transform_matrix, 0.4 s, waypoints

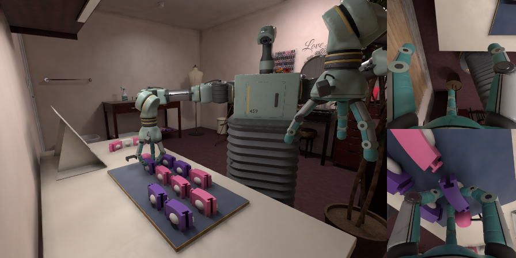R 402 -417 57, 0 0 -100, -3 -100 0, 33, tips 0 -24 146, 24 14 147, -20 10 145. L 547 144 232, 0 0 -100, 0 -100 0, 142, tips 0 82 147, 71 -41 147, -71 -41 147. Base. Camera 1026 6 356, -91 -35 -22, -35 94 -2
right matrix: 0.999 -0.034 0.002 0.402 -0.034 -0.999 0.001 -0.417 0.002 -0.001 -1.000 0.057; gripper: 0.033; thumb: 0.000 -0.024 0.146; index: 0.024 0.014 0.147; middle: -0.020 0.010 0.145
left matrix: 1.000 0.001 -0.002 0.547 0.001 -1.000 0.001 0.144 -0.002 -0.001 -1.000 0.232; gripper: 0.142; thumb: 0.000 0.082 0.147; index: 0.071 -0.041 0.147; middle: -0.071 -0.041 0.147
base: 0.000 0.000 0.000

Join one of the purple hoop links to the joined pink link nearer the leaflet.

right matrix: 0.999 -0.035 -0.001 0.402 -0.035 -0.999 0.001 -0.417 -0.001 -0.001 -1.000 0.087; gripper: 0.017; thumb: 0.000 -0.016 0.143; index: 0.007 0.004 0.140; middle: -0.008 0.008 0.141
left matrix: 1.000 0.001 -0.001 0.547 0.001 -1.000 0.001 0.144 -0.001 -0.001 -1.000 0.232
base: 0.001 0.000 0.001
